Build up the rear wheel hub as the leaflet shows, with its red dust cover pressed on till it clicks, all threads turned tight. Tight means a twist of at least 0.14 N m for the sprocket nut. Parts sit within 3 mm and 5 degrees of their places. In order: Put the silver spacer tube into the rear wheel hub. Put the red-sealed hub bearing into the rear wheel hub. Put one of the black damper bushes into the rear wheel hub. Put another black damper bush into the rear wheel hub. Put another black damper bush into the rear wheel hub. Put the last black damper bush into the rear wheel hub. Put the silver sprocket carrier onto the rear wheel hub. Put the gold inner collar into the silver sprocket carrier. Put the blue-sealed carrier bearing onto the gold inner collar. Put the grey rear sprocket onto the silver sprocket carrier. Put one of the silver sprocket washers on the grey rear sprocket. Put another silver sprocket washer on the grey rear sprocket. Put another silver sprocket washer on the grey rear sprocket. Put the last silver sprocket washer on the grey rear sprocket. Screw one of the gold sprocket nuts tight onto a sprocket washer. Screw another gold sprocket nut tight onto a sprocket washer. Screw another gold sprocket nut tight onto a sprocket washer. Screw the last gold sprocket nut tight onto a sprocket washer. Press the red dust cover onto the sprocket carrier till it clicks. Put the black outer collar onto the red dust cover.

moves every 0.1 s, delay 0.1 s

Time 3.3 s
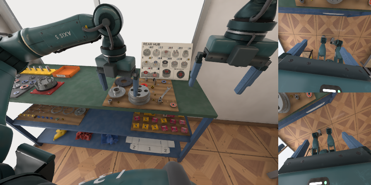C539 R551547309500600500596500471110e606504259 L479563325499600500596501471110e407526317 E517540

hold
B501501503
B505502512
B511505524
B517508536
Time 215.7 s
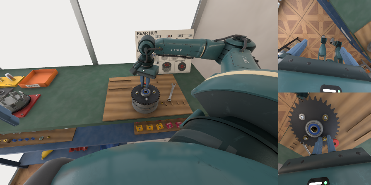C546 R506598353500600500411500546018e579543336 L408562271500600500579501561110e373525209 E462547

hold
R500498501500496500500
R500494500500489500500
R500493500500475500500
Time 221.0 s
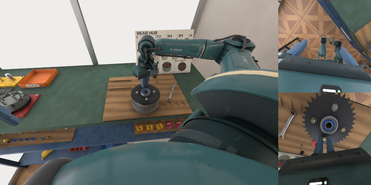C547 R506598353500600500407500463012e578543336 L408562271500600500579501561110e373525209 E462547

R500500499500552500500
R500500499500553500500
R500500499500541500500
R500500499500521500500
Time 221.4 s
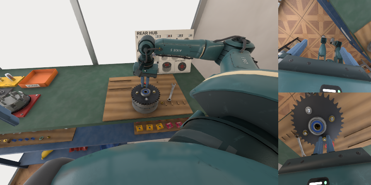C547 R506598353500600500407500536012e578544335 L408562271500600500579501561110e373525209 E462547

R500500500500506500500
hold
hold
R500500499500500500510
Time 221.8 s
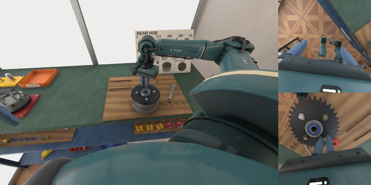C547 R506598353500600500411500546012e578544336 L408562271500600500579501561110e373525209 E462547

R500500499500500500506
hold
hold
R500497501500495500500
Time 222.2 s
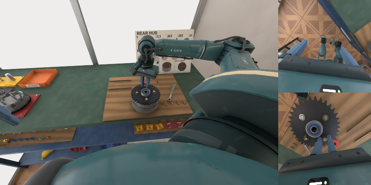C546 R506598353500600500411500546018e579544336 L408562271500600500579501561110e373525209 E462547

R500493501500488500500e499494501
R500492500500475500500
R500496500500461500500
R500499500500450500500
